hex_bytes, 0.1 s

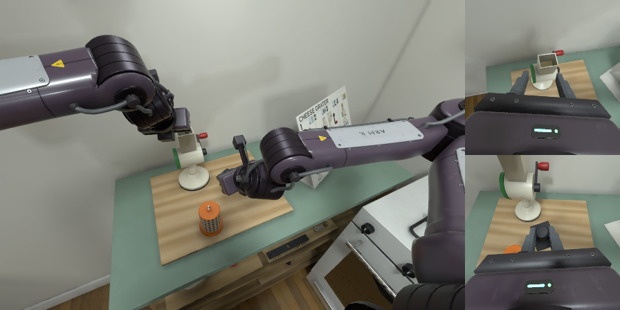R -12 411 380, -35 64 68, 87 -5 50, 26. L -165 300 445, -8 72 69, 99 -2 13, 56. Base. Camera 597, 0 66 75, 100 0 0

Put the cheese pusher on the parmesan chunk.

94C7EF7B18E681D6C1FFF7287CC75D72183B8E37DB800800800
